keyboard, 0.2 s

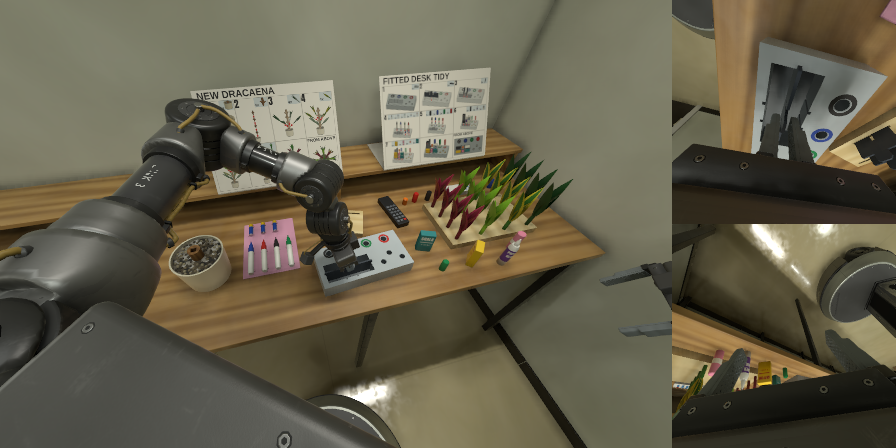R 609 496 224, -39 91 16, -37 0 -93, 110. L 34 562 371, 25 97 9, -32 0 95, 13. Base. Head 22 47. Camera 628, 0 73 68, 100 0 0

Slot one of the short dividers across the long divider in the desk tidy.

L> a1 r17 z5
